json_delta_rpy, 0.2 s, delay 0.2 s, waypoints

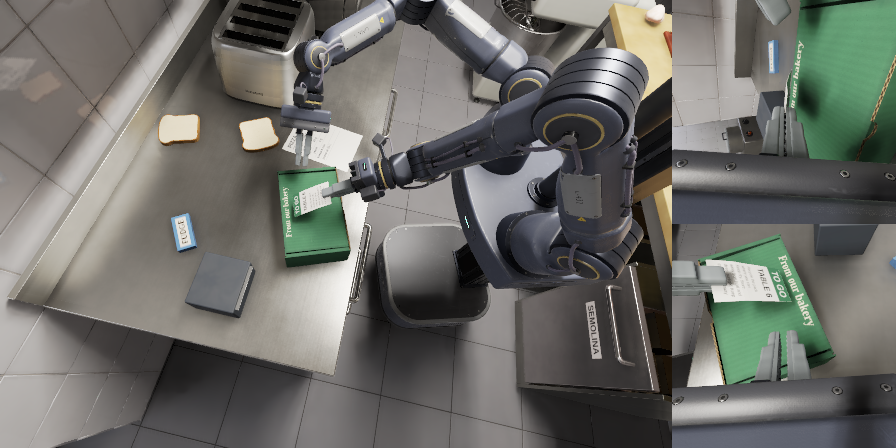R 604 -77 146, 13 70 -71, 98 -18 0, 6. L 546 17 149, 90 7 -44, -44 -4 -90, 0. Base. Camera 597 381 783, -9 -41 -91, -100 6 7

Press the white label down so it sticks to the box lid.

{"right": {"position": {"x": 2.9, "y": 47.2, "z": -17.5}, "rotation": {"roll": -0.2, "pitch": 0.1, "yaw": -0.2}, "grip": 0.07}, "left": {"position": {"x": -3.6, "y": 0.2, "z": -30.8}, "rotation": {"roll": -0.1, "pitch": 0.0, "yaw": 0.0}}}
